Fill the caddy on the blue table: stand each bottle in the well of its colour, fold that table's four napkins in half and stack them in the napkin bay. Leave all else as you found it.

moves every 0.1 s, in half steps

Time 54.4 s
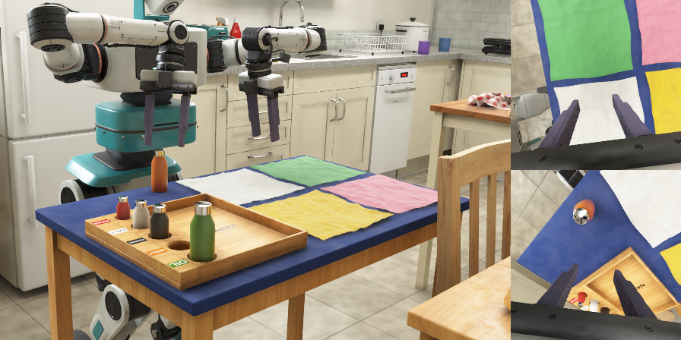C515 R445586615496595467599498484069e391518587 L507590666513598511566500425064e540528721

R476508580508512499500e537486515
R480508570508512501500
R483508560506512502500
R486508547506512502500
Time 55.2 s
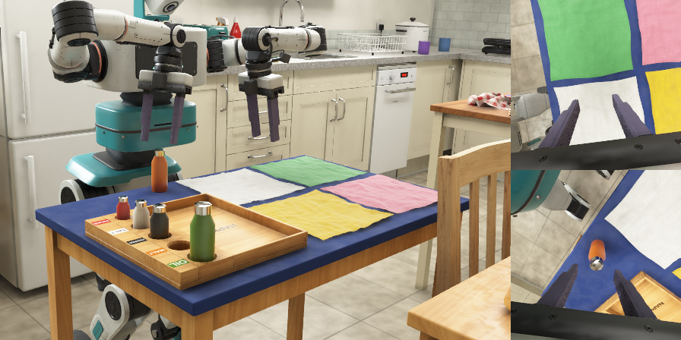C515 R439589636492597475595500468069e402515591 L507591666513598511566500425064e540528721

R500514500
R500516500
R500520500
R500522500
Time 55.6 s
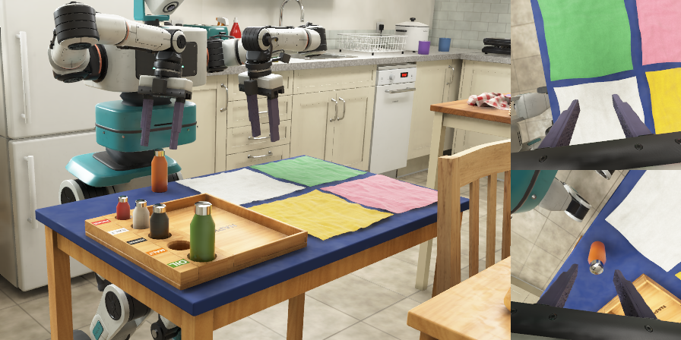C515 R439593636492597476595500468069e403517590 L507591666513598511566500425064e540528721

R500522500
R500522500
R500524500
R500526500
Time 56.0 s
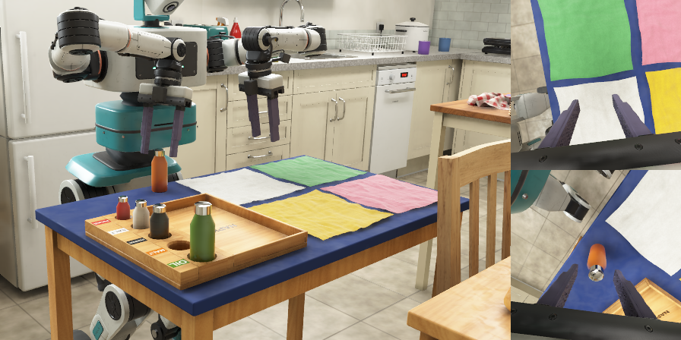C515 R439598636492597475595500468069e404520590 L507591666513598511566500425064e540528721

R500526500
R500524500
R500524500
R500522500
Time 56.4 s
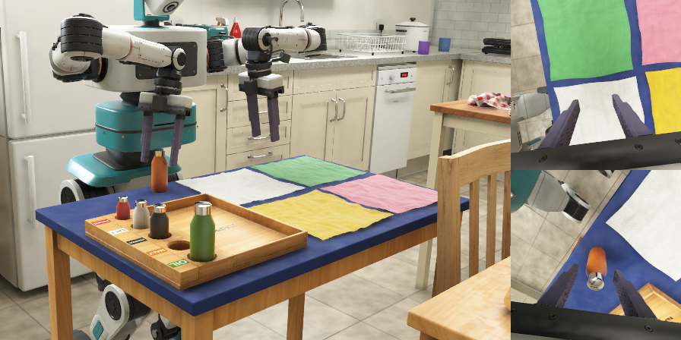C515 R439604636492597476595500468069e406524590 L507591666513598511566500425064e540528721

R500514500
hold
hold
hold
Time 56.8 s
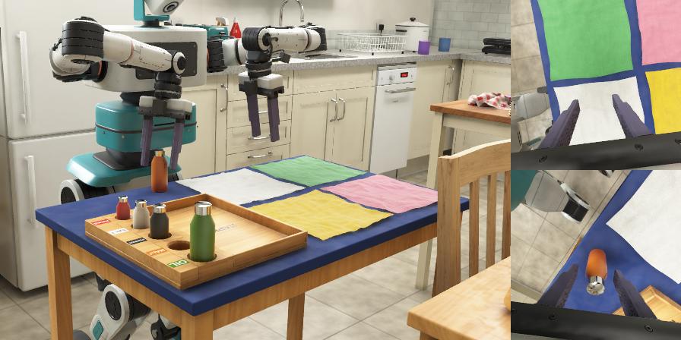C515 R439606636492597476595500468069e406525589 L507591666513598511566500425064e540528721

R502510500
R500518500
R500522500
R500520500
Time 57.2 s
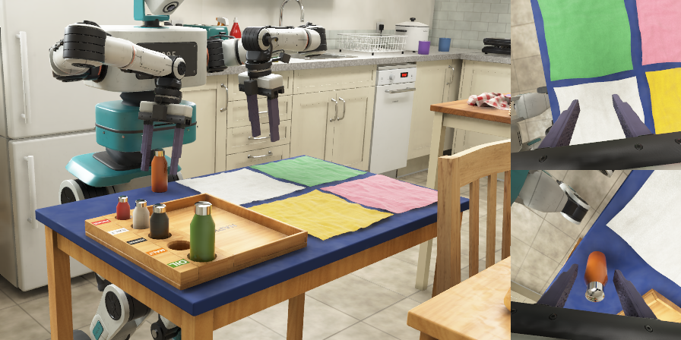C515 R439609636492597476595500468069e407527589 L507591666513598511566500425064e540528721

hold
hold
R500500500
hold
R500500500500500500494
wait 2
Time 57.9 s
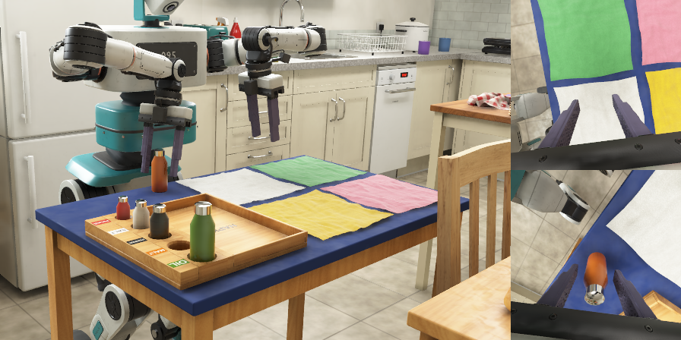C515 R439610636492597476595500468069e407528589 L507591666513598511566500425064e540528721

hold
hold
R500500500500500500494
hold
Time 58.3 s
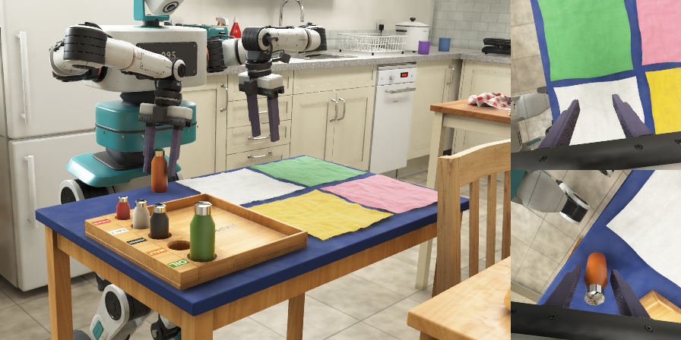C515 R439610636492597476595500468057e407528589 L507591666513598511566500425064e540528721

R500500500500500500494
hold
R500500500500500500494
hold
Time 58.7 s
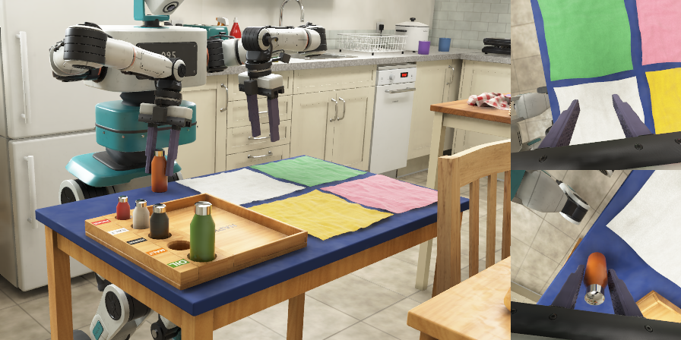C515 R439610636492597476595500468045e407528589 L507591666513598511566500425064e540528721

R500500500500500500494
hold
R500500500500500500494
Re500492502
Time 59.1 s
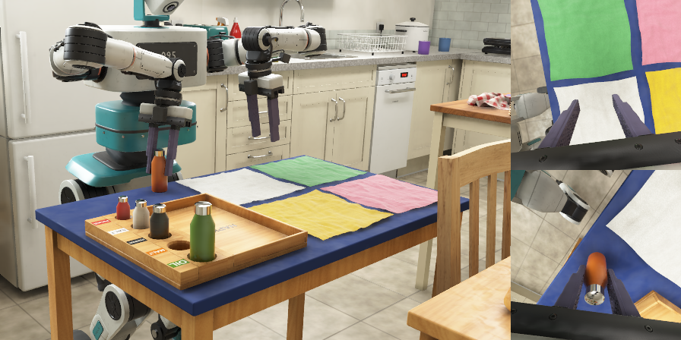C515 R439610636492597476595500468040e407528589 L507591666513598511566500425064e540528721

hold
hold
hold
R500484500
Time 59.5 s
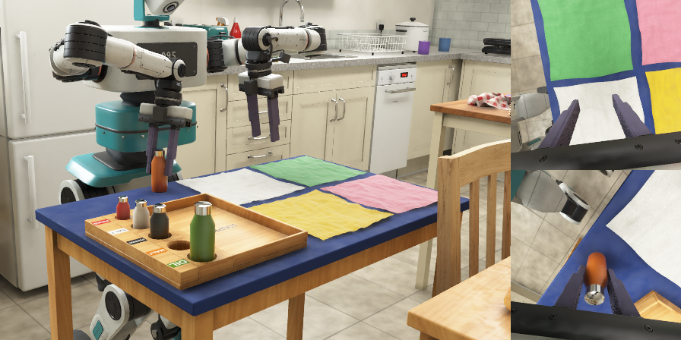C515 R439610636492597476595500468040e407527589 L507591666513598511566500425064e540528721

R500466500
R500454500
R500450500
R500448500
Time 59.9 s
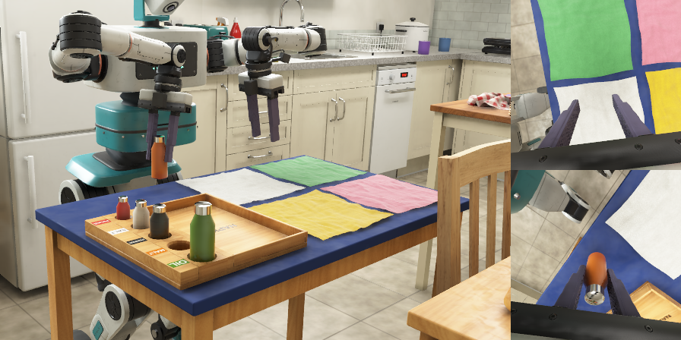C515 R439600636492597476595500468040e405522590 L507591666513598511566500425064e540528721

R500448500
R500450500
R500452500
R500458500
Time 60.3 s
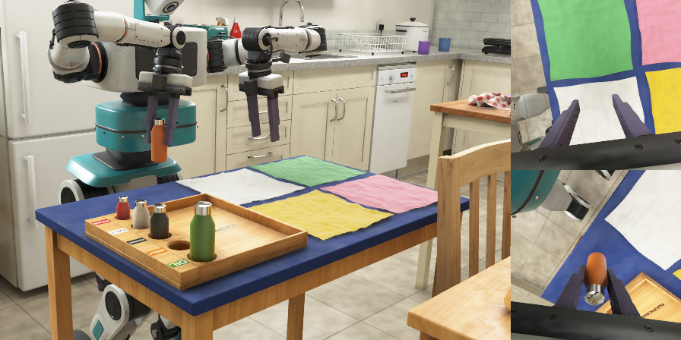C515 R439589636492597476595500468040e402516591 L507591666513598511566500425064e540528721

R500468498
R500480498500498500500
R502488496500496500500
R503494490500492500500
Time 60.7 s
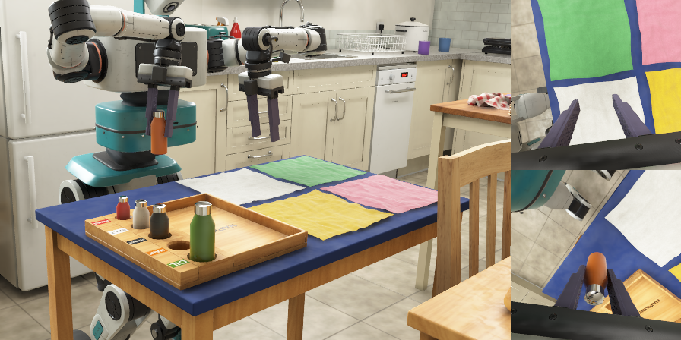C515 R439585635492597476596500470040e400514591 L507591666513598511566500425064e540528721

R505496484500490500500
R506496475498490500500
R509494467498490500500e477502492
R511496461500488500500e471506490
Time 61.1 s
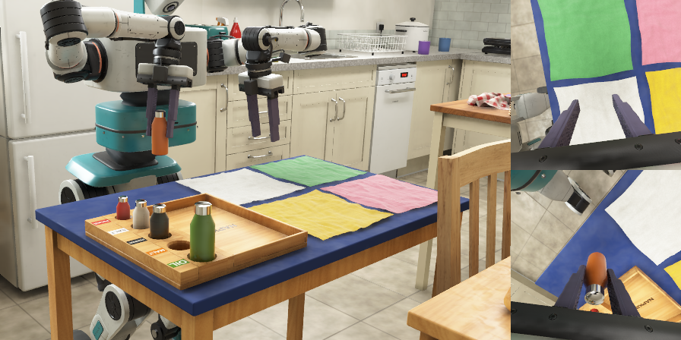C515 R441584629494597475598500478040e397515589 L507591666513598511566500425064e540528721

R512496453500488500500e467512487
R514496445500488500500e465516487
R515496437500488500500e463516489
R516496430498488500500e463516489
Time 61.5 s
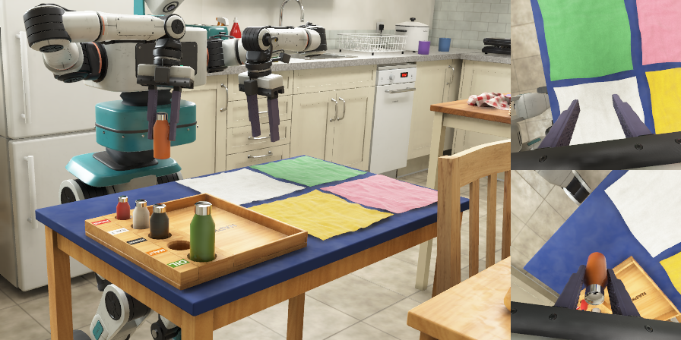C515 R444583616496597475599501487040e388519586 L507591666513598511566500425064e540528721

R518496426498488500500e465516491
R520496420498488500500e467514493
R519496416500488500500
R521496412500488500500
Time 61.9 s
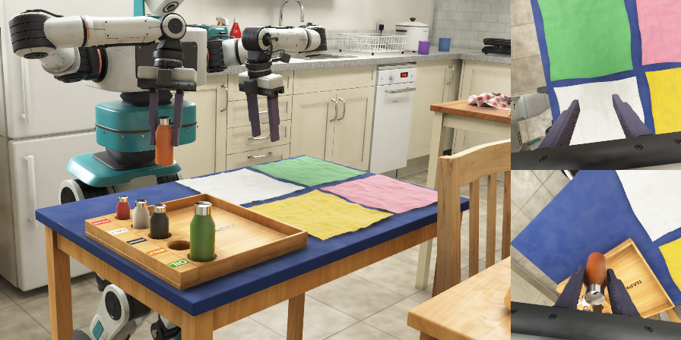C515 R448583598498597475600501496040e381522585 L507591666513598511566500425064e540528721

R523498408498488498500
R524498406498486498500
R524496406498486498500
R524496406498488500500
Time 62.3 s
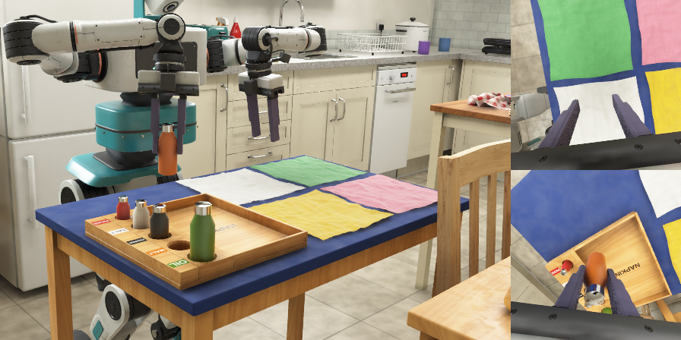C515 R453582577501597475600500506040e378526584 L507591666513598511566500425064e540528721

R524496406498488500500
R524496406498486498500
R523498410498486498500
R523496414498488498500e520496502
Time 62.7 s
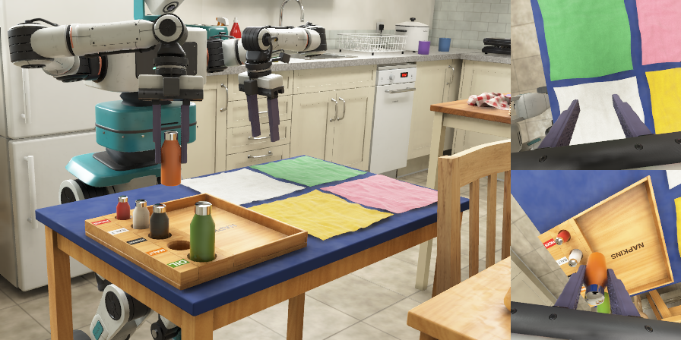C515 R457582557504597475599500516040e380527583 L507591666513598511566500425064e540528721

R523496416498488500500
R524496422498486500500
R522498428498486498500
R521496434498488498500
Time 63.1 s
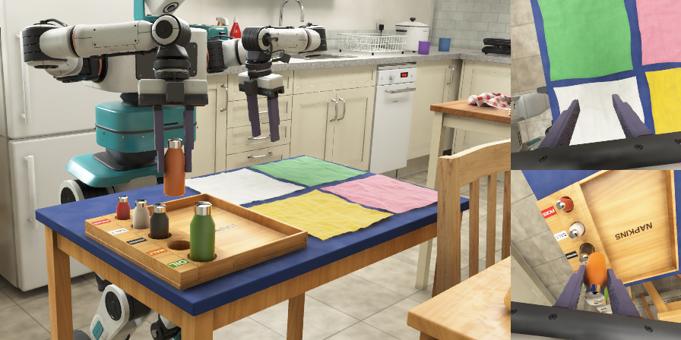C515 R461582539506597475597501525040e387528584 L507591666513598511566500425064e540528721

R519496440498488498500
R518498448498488498500
R516498455500488498500
R513496463500488500500
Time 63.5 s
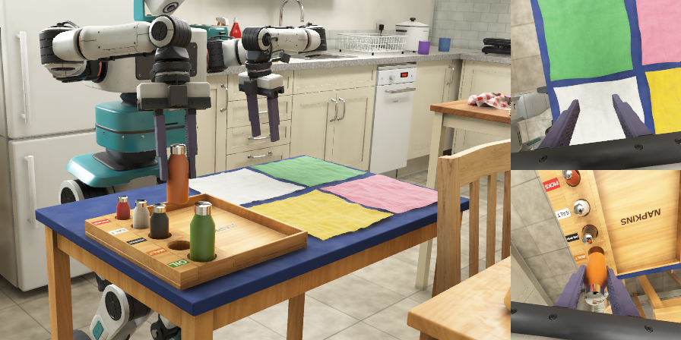C515 R464582528509597476594500534040e396528585 L507591666513598511566500425064e540528721

R510498471498488500500
R508498479498490500500
R505498486498490500500
R503500492
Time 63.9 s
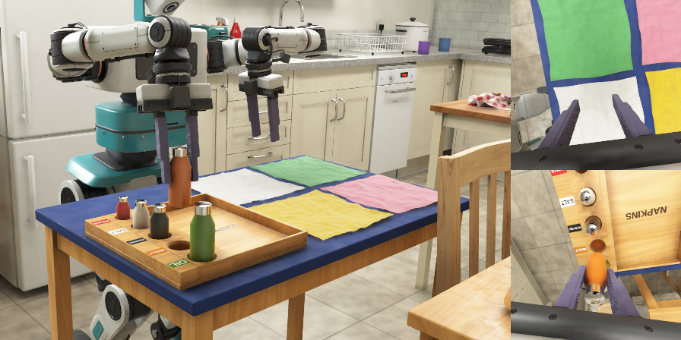C515 R466582524510597476591500541040e401529587 L507591666513598511566500425064e540528721

R502506496500496500500
R502514500
R500522502
R498530500
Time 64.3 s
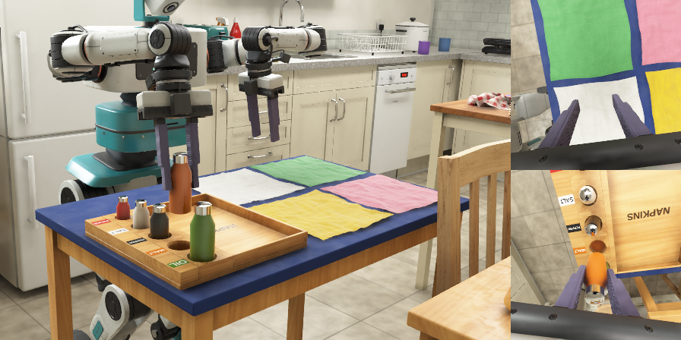C515 R466586524511597476591500542040e401530587 L507591666513598511566500425064e540528721

R500534500
R500536500
R500536500
R498534500
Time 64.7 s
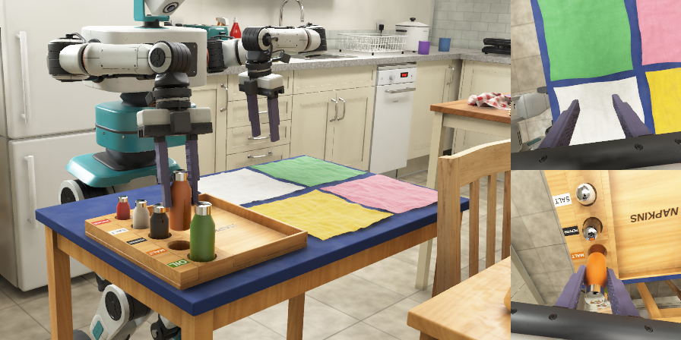C515 R466594523510597476591501542040e400534586 L507591666513598511566500425064e540528721

R500534500
R500532500
R500526502
R500514502
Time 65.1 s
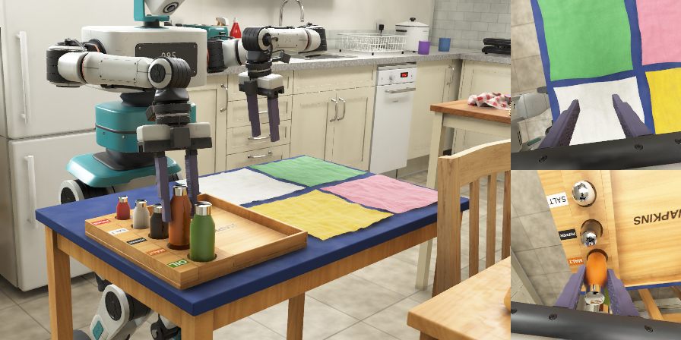C515 R466600524510597476591500542040e399537585 L507591666513598511566500425064e540528721

hold
R500498500
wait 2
R502502500
R502506500
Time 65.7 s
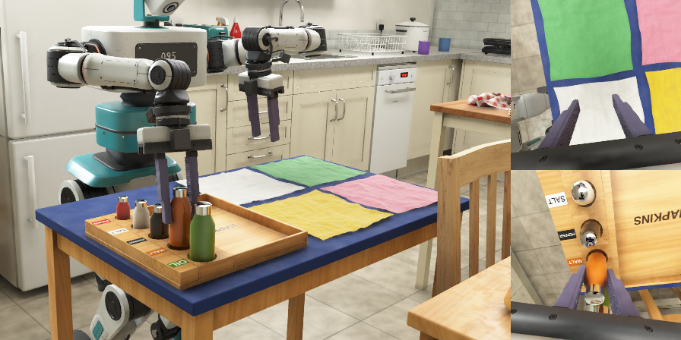C515 R466601524511597476591500542040e399538585 L507591666513598511566500425064e540528721

R500508500
R500508500
R500510500
R500510500
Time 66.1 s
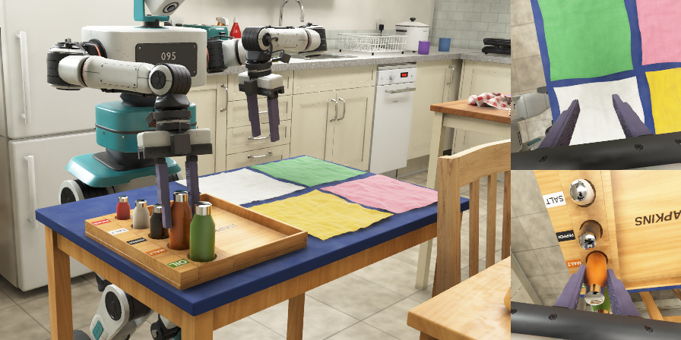C515 R466603524511597476591500542040e399539585 L507591666513598511566500425064e540528721

R500508500
R500508500
R500508500
R500508500
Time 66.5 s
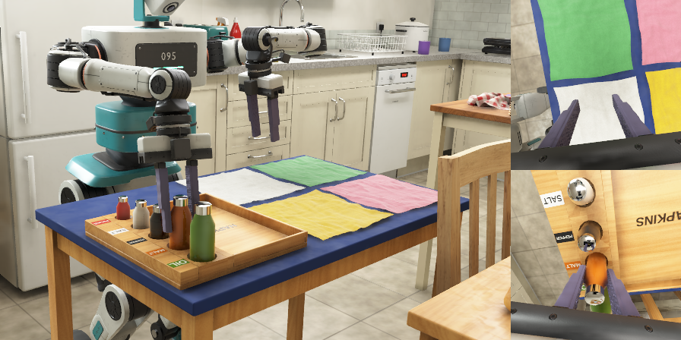C515 R466605523511597476591500542040e399540585 L507591666513598511566500425064e540528721

R500508500
R500508500
R500508500
R500508500
